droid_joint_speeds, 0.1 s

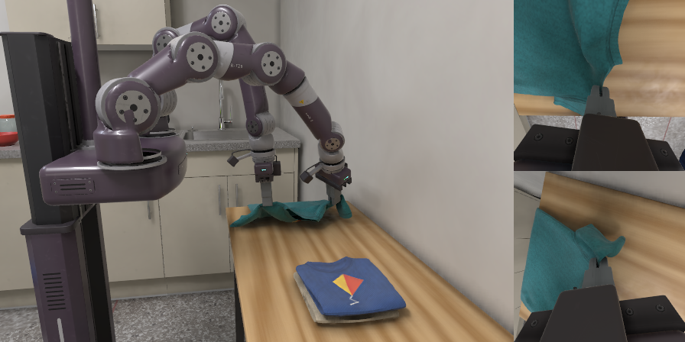R joints -21 56 25 57 39 27 -40, 577 79 85, 22 39 -90, 50 -83 -24, 3. L joints -23 28 33 108 -24 8 34, 374 72 92, 8 3 -100, -21 -98 -4, 2. Torso joints 741. Base. Camera 208 -914 421, 13 96 -23, 99 -14 -1

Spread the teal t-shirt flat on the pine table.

[0.21, 0.14, -0.06, -0.02, -0.31, 0.15, 0.01, 1.00, -0.30, 0.57, -0.44, -0.14, 0.89, 0.09, -0.65, 1.00, 0.000, 0.000, 0.000, 0.00]
